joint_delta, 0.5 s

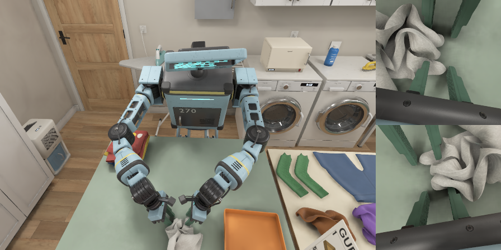R joints 100 20 -78 57 95 -71 -58, 645 -88 16, 4 44 -90, 100 0 4, 33. L joints 106 7 -90 51 100 -64 -52, 637 -14 16, 4 -41 -91, -100 1 -5, 31. Torso joints 414. Base. Camera 1082 25 869, -78 -6 -62, -7 100 -1

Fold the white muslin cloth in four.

R497492502496499508500492 L498494502486502498491493 B500500500
